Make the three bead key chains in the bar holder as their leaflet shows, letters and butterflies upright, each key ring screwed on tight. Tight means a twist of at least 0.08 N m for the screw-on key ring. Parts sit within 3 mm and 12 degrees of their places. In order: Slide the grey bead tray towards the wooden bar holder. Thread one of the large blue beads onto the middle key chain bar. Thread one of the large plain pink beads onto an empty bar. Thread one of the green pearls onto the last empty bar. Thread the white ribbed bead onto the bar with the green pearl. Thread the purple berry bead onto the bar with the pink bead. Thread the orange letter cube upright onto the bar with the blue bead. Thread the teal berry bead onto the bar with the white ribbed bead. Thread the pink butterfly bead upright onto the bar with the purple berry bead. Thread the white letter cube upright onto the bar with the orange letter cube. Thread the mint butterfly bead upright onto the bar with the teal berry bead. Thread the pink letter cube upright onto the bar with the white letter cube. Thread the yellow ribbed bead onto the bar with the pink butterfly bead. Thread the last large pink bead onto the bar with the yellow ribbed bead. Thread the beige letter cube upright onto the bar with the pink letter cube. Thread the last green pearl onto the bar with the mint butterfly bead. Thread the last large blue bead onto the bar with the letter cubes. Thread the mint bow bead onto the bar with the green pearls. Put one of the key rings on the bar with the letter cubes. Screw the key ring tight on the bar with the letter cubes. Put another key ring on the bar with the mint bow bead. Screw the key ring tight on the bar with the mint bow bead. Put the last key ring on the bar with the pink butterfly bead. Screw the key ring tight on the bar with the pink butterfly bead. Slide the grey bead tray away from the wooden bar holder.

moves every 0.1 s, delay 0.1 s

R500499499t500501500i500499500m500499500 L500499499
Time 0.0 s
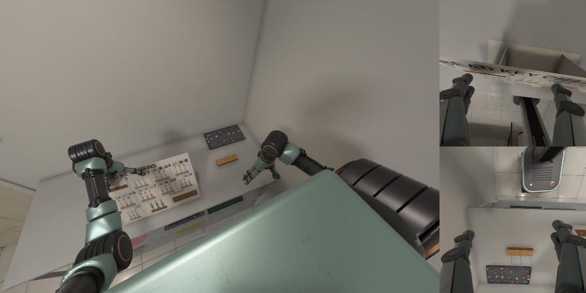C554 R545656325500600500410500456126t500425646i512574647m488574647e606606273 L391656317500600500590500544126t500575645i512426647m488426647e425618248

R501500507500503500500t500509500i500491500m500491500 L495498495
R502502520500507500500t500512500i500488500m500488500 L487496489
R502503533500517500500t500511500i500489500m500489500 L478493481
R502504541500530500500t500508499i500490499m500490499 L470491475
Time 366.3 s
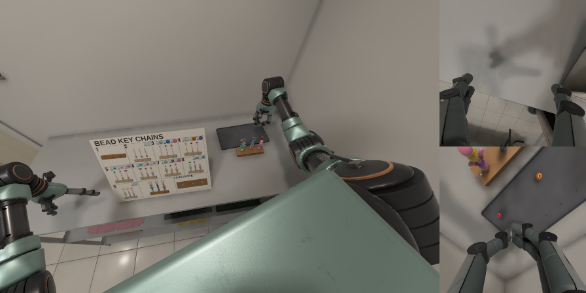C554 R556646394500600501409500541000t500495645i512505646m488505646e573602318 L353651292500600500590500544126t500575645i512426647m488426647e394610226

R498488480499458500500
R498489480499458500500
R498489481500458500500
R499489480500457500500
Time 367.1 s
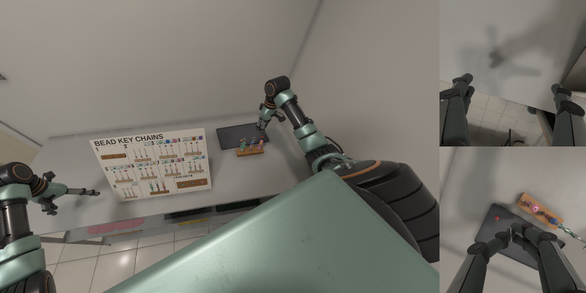C554 R554637378500600501436501424000t500495645i512505646m488505646e586603310 L353651292500600500590500544126t500575645i512426647m488426647e394610226

R498490478499458500500
R498492475499462500500
R498494471500467500500
R498500477500479500500
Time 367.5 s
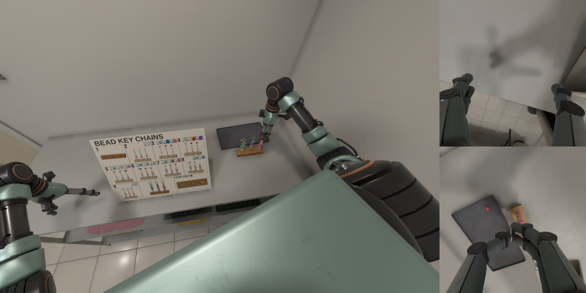C554 R553634368500600501490501400000t500495645i512505646m488505646e594601305 L353651292500600500590500544126t500575645i512426647m488426647e394610226

R499508487499491500500
R500509494
R500504498
hold
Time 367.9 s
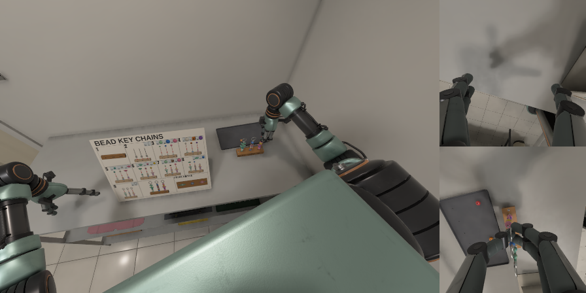C554 R553636363501600500504500400000t500495645i512505646m488505646e598600302 L353651292500600500590500544126t500575645i512426647m488426647e394610226

hold
hold
R501500501
R502501503
R503501503500500501500
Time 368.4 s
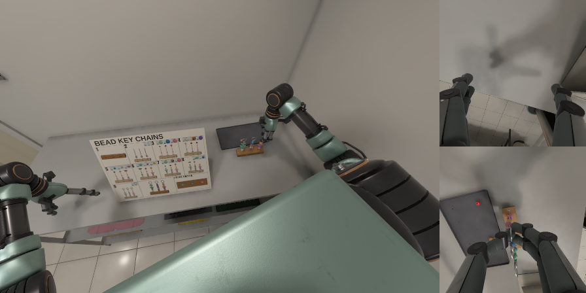C554 R553636363500600500504500400000t500495645i512505646m488505646e598600302 L353651292500600500590500544126t500575645i512426647m488426647e394610226

R502500501
R501501499
R500501499
R500501499
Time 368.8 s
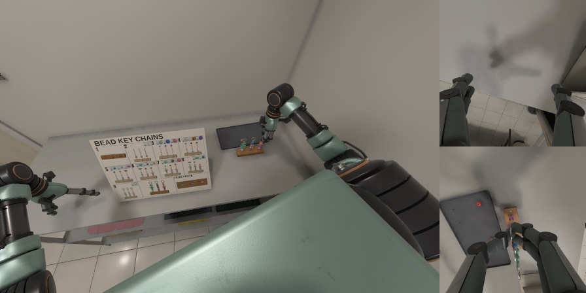C554 R553637364500600500504500400000t500495645i512505646m488505646e598600302 L353651292500600500590500544126t500575645i512426647m488426647e394610226

R501499499
hold
hold
hold
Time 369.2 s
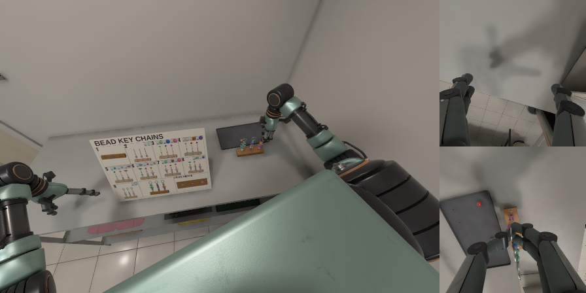C554 R553637364500600500504500400000t500496645i512505646m488505646e598600302 L353651292500600500590500544126t500575645i512426647m488426647e394610226

hold
hold
hold
R500497499
hold
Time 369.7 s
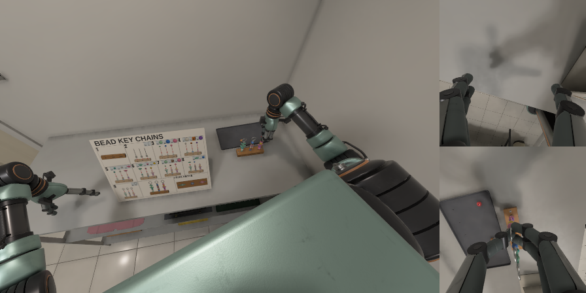C554 R553637364500600500504500400000t500495645i512505646m488505646e598600302 L353651292500600500590500544126t500575645i512426647m488426647e394610226

R499498500
R498500500
hold
R500501499
